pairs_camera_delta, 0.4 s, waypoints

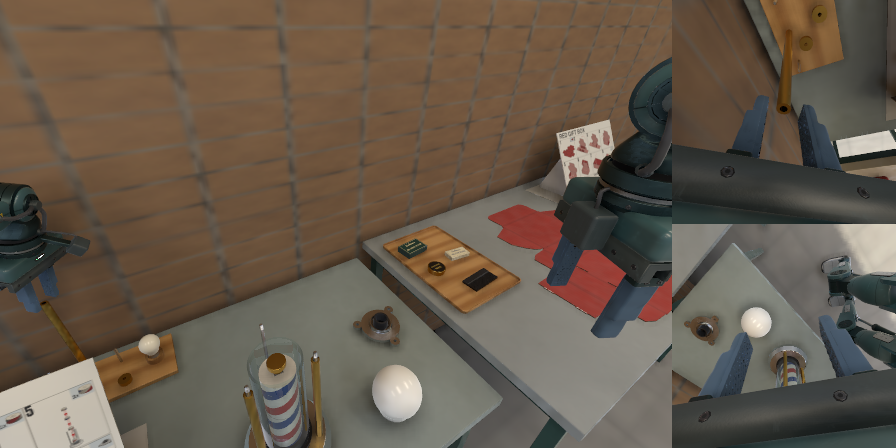R 267 81 346, 0 85 53, 4 52 -85, 64. L -552 139 597, -22 82 53, -6 53 -85, 30. Base. Head -8 32. Camera 683, 0 -85 -53

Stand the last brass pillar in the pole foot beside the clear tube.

R: position x=+0 y=+0 z=+0 | L: position x=-6 y=+33 z=+23 rotation rx=+0.1 ry=+0.6 rz=-0.4 grip=-4 | base forward=+0 left=+0 turn_left=+0.0
